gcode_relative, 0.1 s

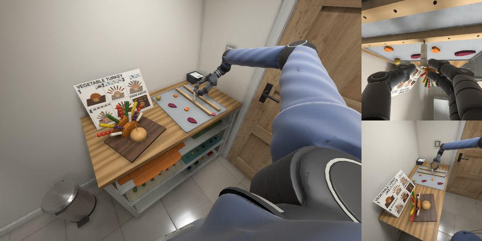R 832 -620 116, 14 80 -58, -99 17 0, 25, tips 0 -25 177, 15 23 178, -15 23 179. Base. Camera 127 -52 666, 62 -37 -69, -51 -86 0

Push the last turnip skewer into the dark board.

G91 G1 X0.7 Y4.0 Z-6.0 A-0.1 B-0.1 C0.3 S22.3
M100 (thumb) 0.0 2.3 -0.2
M100 (index) 0.0 -2.5 0.0
M100 (middle) 0.0 -2.5 0.0
